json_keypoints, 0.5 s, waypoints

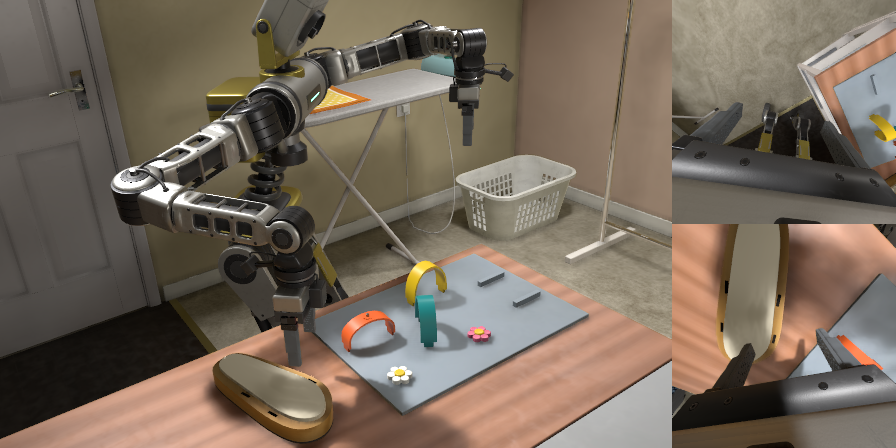R 209 -553 93, 0 -2 -100, -1 100 -2, 86. L 456 99 247, 0 0 -100, 0 -100 0, 110. Base. Camera 501 -1389 733, -23 87 -43, 97 22 -7
{"right": {"points": [209.4, -551.0, 213.3, 209.7, -605.9, 94.2, 208.6, -500.0, 92.5]}, "left": {"points": [455.8, 98.9, 367.5, 455.8, 34.0, 247.4, 455.7, 164.0, 247.5]}, "base": [0.0, 0.0, 0.000]}

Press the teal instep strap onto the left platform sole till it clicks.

{"right": {"points": [278.9, -491.3, 226.0, 312.5, -534.0, 106.6, 246.3, -451.5, 105.4]}, "left": {"points": [455.8, 99.0, 367.8, 455.8, 34.0, 247.8, 455.8, 164.0, 247.8]}, "base": [-0.2, 0.0, 0.000]}
